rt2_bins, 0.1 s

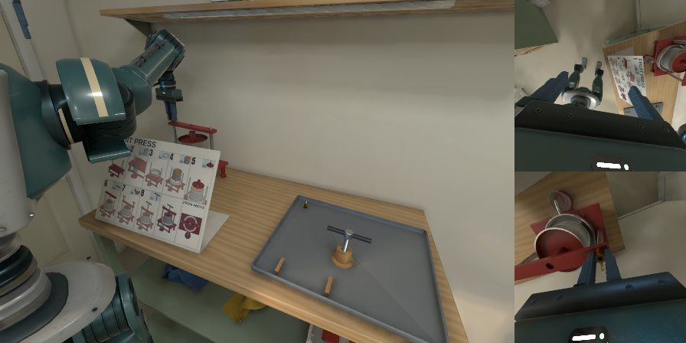R 557 -496 263, 1 0 -100, 92 38 0, 17. L 411 -65 553, 0 0 -100, 0 -100 0, 110. Base. Camera -475 -191 522, 71 -54 -45, -59 -81 2

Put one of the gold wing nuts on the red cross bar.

0 128 128 128 128 128 86 255 128 128 128 128 128 128 0 128 128 128
